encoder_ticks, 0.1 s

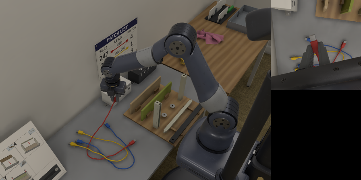R joints -16 40 80 -8 59 89, 537 111 203, 5 -11 -99, -93 -37 0, 14. Torso joints 516. Base. Camera -64 772 1135, 42 -58 -70, -81 -59 0
1864,2500,2963,1958,2721,3056,14,516,0,0,2048

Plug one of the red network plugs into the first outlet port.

1900,2482,2969,1964,2697,2845,0,516,0,0,2048
